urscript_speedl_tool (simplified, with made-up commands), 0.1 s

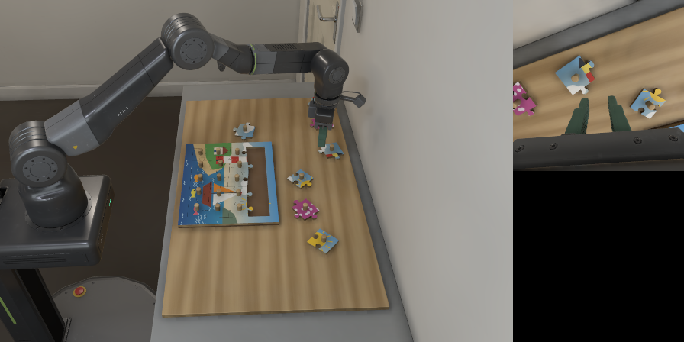R 181 885 1109, -1 100 0, -20 -1 -98, 27. Base. Camera 975, 0 67 74, 100 1 0

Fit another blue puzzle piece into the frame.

speedl(in_tool([0.073, -0.089, 0.033, -0.01, 0.00, -0.34]), a=5)
rq_move(192)
set_base([0.000, 0.000, 0.00])
